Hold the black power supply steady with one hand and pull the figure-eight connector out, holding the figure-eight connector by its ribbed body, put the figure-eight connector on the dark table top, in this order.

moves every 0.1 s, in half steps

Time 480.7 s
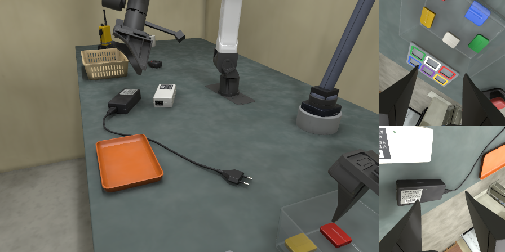C528 R466556441477584451539462416075 L543558294457590504556529422075

hold
R498500500498498502500 L494498511499506506500
R496500501493494507500 L484492526499512518500
R494500501488490512500 L470488550497524532500
R492500503484486516500 L457484575496534544500
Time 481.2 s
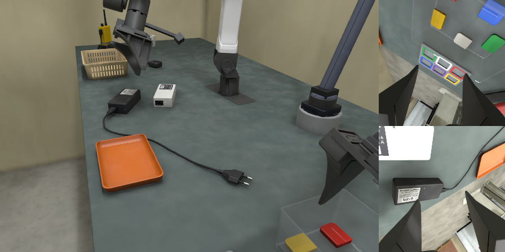C528 R465557441475580446545460420075 L539556301445583508542536416075

R489498504481482519500 L443484597494544552500
R485500506476478525500 L435486612492550553500
R483504508475474531500 L434490622491552547500
R482508510477470535500 L435494624489552537500
R480512511485466534500 L438500622484550526500
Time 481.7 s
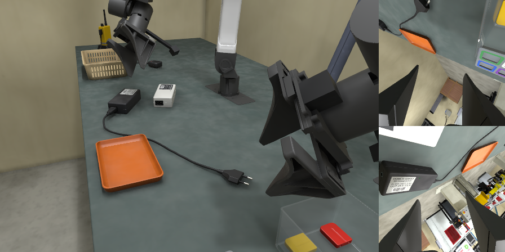C528 R461557443473562427570460441075 L522554328426559531490535407075

R480518513493464535500 L437504626481550517471
R480522515503464533500 L439512625480548511500
R482520515512466528500 L438520620477548507500
R482520514517468523500 L436524618475548506500
R484520512519472519500 L434528618475550508500
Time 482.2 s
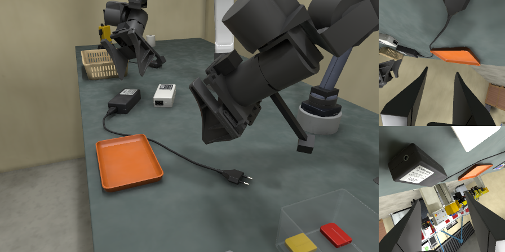C528 R457562446480561423590482461075 L508557356436560548453518414046

R489520508518474517500 L441530611478548511500
R493518505516476514500 L449534600482544512500
R493516505512480512500 L457534585486536510500
R493514505511482510500 L461534571490528511500
R493512503509486507500 L470528556495518507500
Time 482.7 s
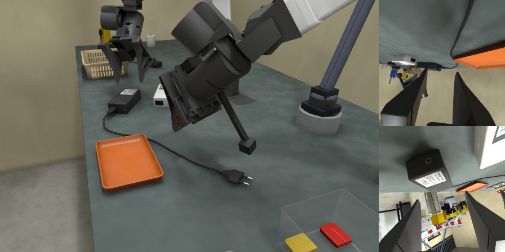C528 R455567448486568428598498479075 L495565380449562560425501434046

R494512501505490505500 L476522543
R496510499 L482514528
L490506513
R498502500502498502500
hold
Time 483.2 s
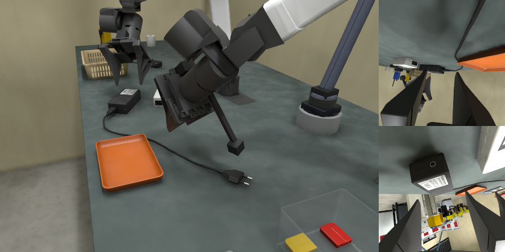C528 R454568448487569429598500482075 L493567384450562561423500436046

hold
R497508495504498503500
R492520489507496505500
R490532482509496509500
R491540480512496512500
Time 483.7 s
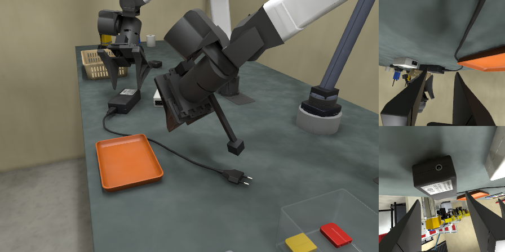C528 R452572445485571432599505484075 L493567384450562561423500436046

R493542481513496510500
R494538483
R496532485504498503500
R502530488
R503522492
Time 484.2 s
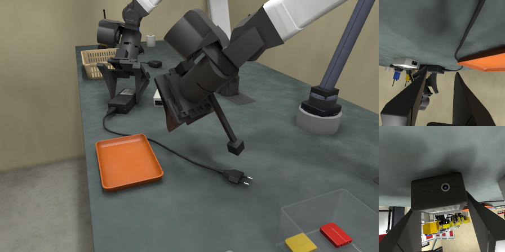C528 R451580441483574435599510487075 L493567384450562561423500436046

hold
hold
R502504500502500498460
R502504498502500498460
R502504500500500498460
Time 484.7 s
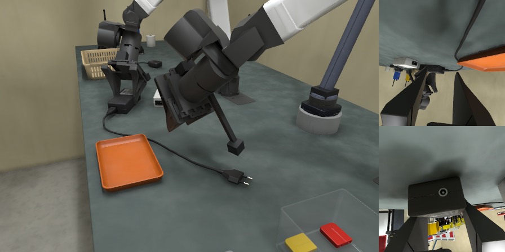C528 R452580441484574435599510487054 L493567384450562561423500436046

R500504500500500500490
R500504498500500500490
R500504500500500500490
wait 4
R505494493502490500500
R513484484502480498500
R520478471502470498500
R523472457502464502500
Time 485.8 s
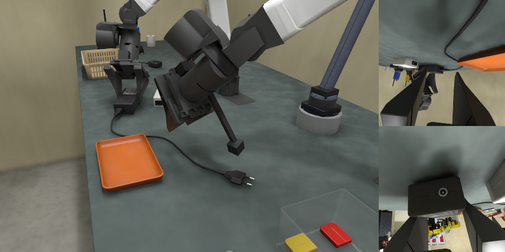C528 R456579438495577436600507501055 L493567384450562561423500436046

R524474449501460504500
R526480447499460504500
R528486447500460502500
R530490448500460502500
R530494448498460502500
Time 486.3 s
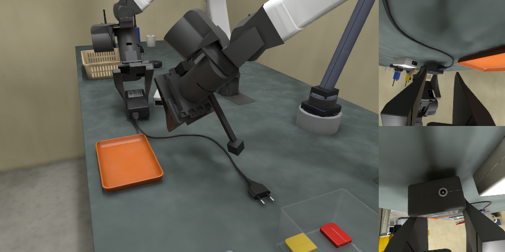C528 R463578428514579440595506531055 L493567384450562561423500436046

R530498448498460502500
R530502450500462500500
R529506454500462500500
R524510461498466500500
R520514471500474498500
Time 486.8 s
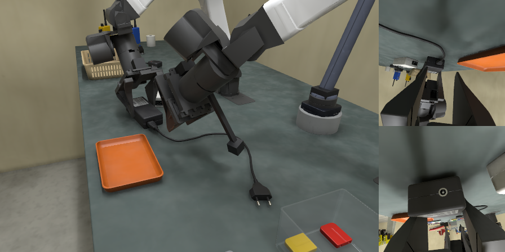C528 R470580417531580449579508561055 L493567384450562561423500436046

R519520483503480496500
R519526493505484495500
R513540510511488496500
R507550523518492499500
R504550527520492499500
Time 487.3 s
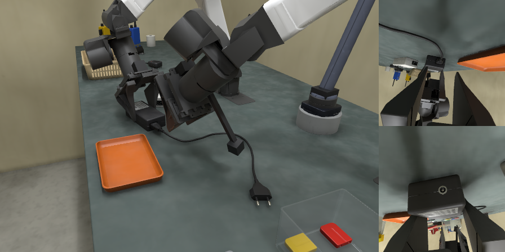C528 R470582415535579450575508566055 L493567384450562561423500436046

hold
R506544525520494499500
R506544525
hold
L493502503
L484506514
L474510528496500499500
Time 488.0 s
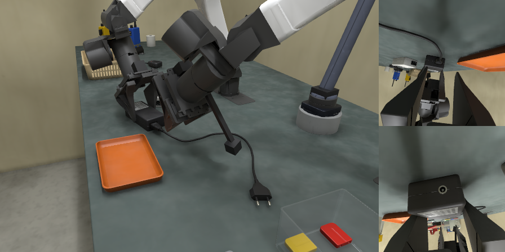C528 R470582415536579451574508567055 L491568386450562561423500436046

L465516543494500499500
L458520552492500499500
L458526550494500497500
L461528545494500497500
L470530538
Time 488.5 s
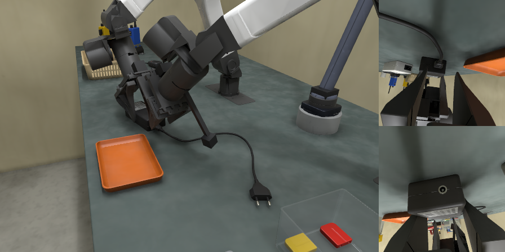C528 R470582415536579451574508567055 L482572396451565558423498436046

L477530533
L485528522
L488524514
L493516509
hold
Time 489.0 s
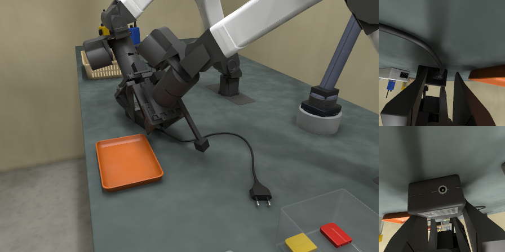C528 R470582415536579451574508567055 L479577401451566557423498437046

hold
hold
R494568554535498507500 L495500503500498500460
R480590582549498513500 L495500503500498500460
R464608610564500519500 L497502504500500500460
R448624634577502527500 L498504502500500502476
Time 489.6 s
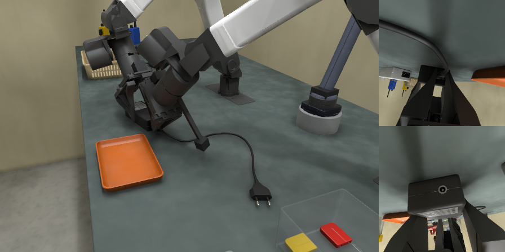C528 R470583416535580451575507566055 L479577401452566558422499437017

R430636662590504533500
R413642681599504541500 L497504495496496501500
R412640685601504543500 L509514479493494493500
R411636683 L526524461488492482500
L546534446484490471500
L565546429477488462500
L581552413472486454500
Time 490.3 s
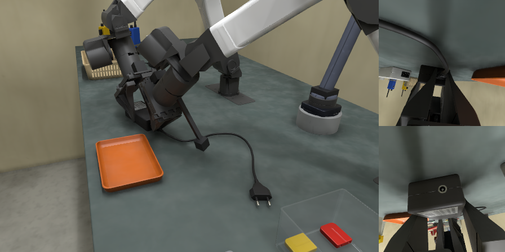C528 R470584417535581453575506566055 L479577401452567557423499436016

L598556397470482445500
L612560385467480439500
L621564376465480434500
L628568373463480432500
L605560406472486445500
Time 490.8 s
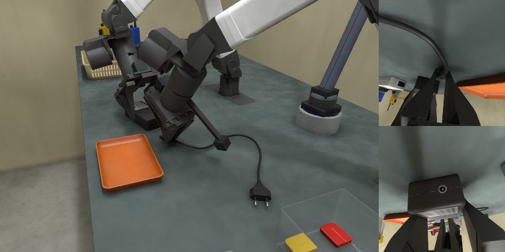C528 R470584417535581453575506566055 L488579389460579547428506431016

L582556449
L567554467
L561554471484496469500
hold
hold
R418628658587500541500 L544544476485498482500
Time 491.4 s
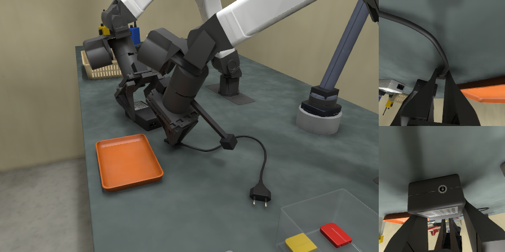C528 R470584417535581453575506566055 L491579386465582545429508430016

R428620633573496537500 L533540483485500490500
R444610609562496531500 L522536485484500498500
R459596585551494522500 L514532490488502502500
R477584563540494514500 L507528493489504504500
R494564542529494506500 L503526496491504505500
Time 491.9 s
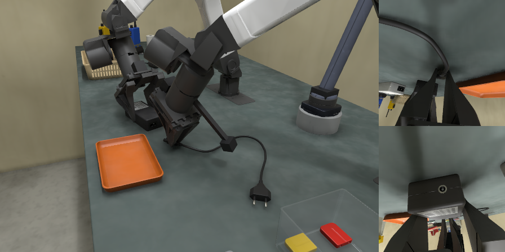C528 R470582415535580451575508566055 L490579386459580542428499431016

R507540521516494500500 L505526497
R515518506507496497500
R511506508503504496500
R503496519503516496500
R491488531500528498500
